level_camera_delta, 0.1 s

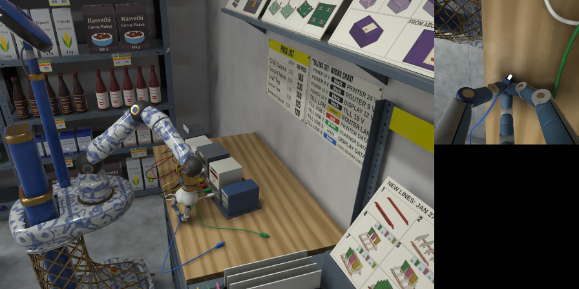R -157 914 1120, -22 97 6, 95 22 -21, 3, tips 0 -11 146, 7 5 147, -8 5 147. Base. Camera 1790, -1 46 89, 100 2 0

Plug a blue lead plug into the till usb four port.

R495501501496500481502t500495500i501498500m501499499 B500500500
